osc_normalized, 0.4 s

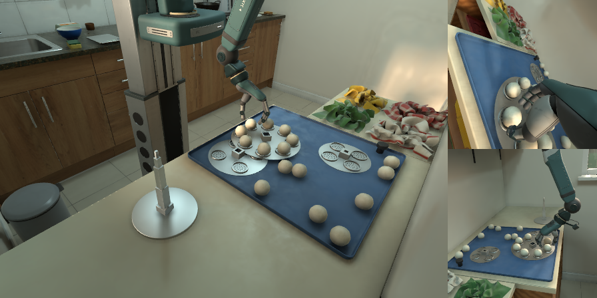R 383 -21 51, 4 -20 -98, 98 19 0, 48, tips 15 15 124, 21 78 125, 4 78 125. Base. Camera 701 -770 494, -40 70 -59, 85 52 3

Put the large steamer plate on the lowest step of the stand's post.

[0.162, -0.039, 0.128, 0.190, 0.011, -0.292, 0.12, -0.001, 0.030, 0.000, 0.000, -0.008, 0.000, 0.000, 0.000, 0.000, 0.000, 0.000, 0.000]
